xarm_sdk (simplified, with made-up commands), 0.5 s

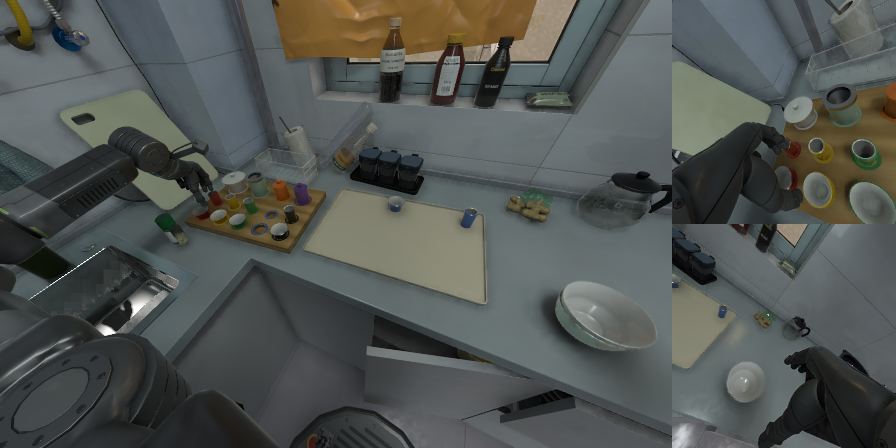R 442 -255 1055, 0 0 -100, 100 0 0, 96, tips 15 -12 123, 21 106 124, 4 106 125, -13 107 122, -28 104 102. L 381 676 904, 3 -1 -100, -68 -73 -2, 60, tips 15 -9 125, 24 -84 125, 6 -84 125, -10 -41 65, -22 -39 59. Base. Head 32 37. Camera 143 47 1273, 58 42 -70, 52 -85 -8
right.set_servo_cartesian([442.4, -254.7, 1054.7, -179.9, 0.0, 89.9])
right.set_gripper_position(850)
right.move_thumb(14.9, -12.0, 123.1)
right.move_index(21.1, 105.6, 124.2)
right.move_middle(3.9, 106.3, 125.3)
right.move_ring(-12.6, 106.7, 121.6)
right.move_little(-28.1, 104.4, 102.2)
left.set_servo_cartesian([381.2, 676.0, 904.3, -179.1, -1.5, -42.8])
left.set_gripper_position(532)
left.move_thumb(15.3, -9.2, 124.5)
left.move_index(23.9, -84.1, 125.5)
left.move_middle(6.5, -84.4, 125.5)
left.move_ring(-9.8, -40.9, 65.1)
left.move_little(-21.6, -39.0, 59.1)
base.move(0.0, 0.0, 0.0)
head.move(31.5, 36.9)

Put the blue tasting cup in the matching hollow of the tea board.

right.set_servo_cartesian([442.8, -254.6, 1054.7, -179.9, 0.0, 89.9])
left.set_servo_cartesian([449.7, 563.5, 921.4, -179.5, -1.2, -53.2])
left.set_gripper_position(533)
left.move_thumb(15.4, -9.2, 124.5)
left.move_middle(6.5, -84.6, 125.5)
left.move_ring(-9.8, -39.9, 65.8)
left.move_little(-21.3, -39.0, 59.1)
base.move(0.1, 0.2, 0.0)
